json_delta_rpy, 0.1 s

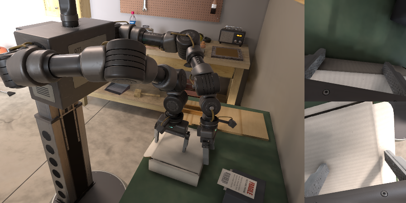R 501 -1 931, -3 4 -100, -100 -6 3, 107. L 650 52 905, 20 -16 -97, 3 -99 17, 110. Base. Camera 726 -652 1525, -38 78 -50, 89 45 4

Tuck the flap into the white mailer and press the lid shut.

{"right": {"grip": 1.00}}
